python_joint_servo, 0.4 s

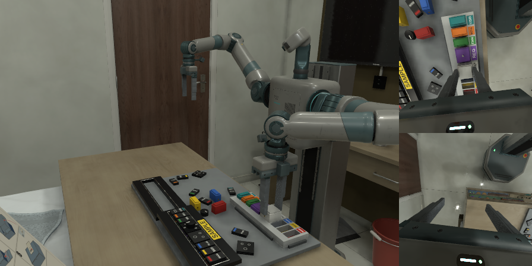R joints 11 124 -3 117 124 -83 20, 383 -501 255, 0 0 -100, 0 100 0, 128. L joints 113 72 -113 119 -84 85 -42, 486 417 69, 0 -1 -100, -100 -5 0, 44. Torso joints 582. Base. Camera 1018 1086 545, -39 -88 -28, -92 40 1
right.servo_j([0.192, 2.173, -0.059, 2.045, 2.172, -1.442, 0.357])
right.gripper.move(0.128)
left.servo_j([1.980, 1.251, -1.976, 2.077, -1.465, 1.487, -0.727])
left.gripper.move(0.044)
torso.move(0.582)
base.move(0.000, 0.000, 0.000)

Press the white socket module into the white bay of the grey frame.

right.servo_j([0.189, 2.173, -0.058, 2.044, 2.172, -1.442, 0.357])
left.servo_j([1.958, 1.252, -1.982, 2.077, -1.483, 1.466, -0.727])
left.gripper.move(0.031)
